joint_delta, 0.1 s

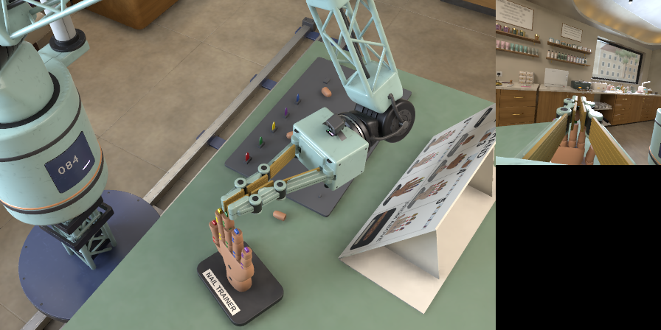R joints -21 58 99 -50 106 163, 654 -24 248, -37 -93 1, -93 37 -2, 7. Torso joints 121. Base. Camera 972 -414 968, -37 51 -78, 84 55 -5

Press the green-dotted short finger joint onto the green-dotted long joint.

R500501500500499501493 B500500500
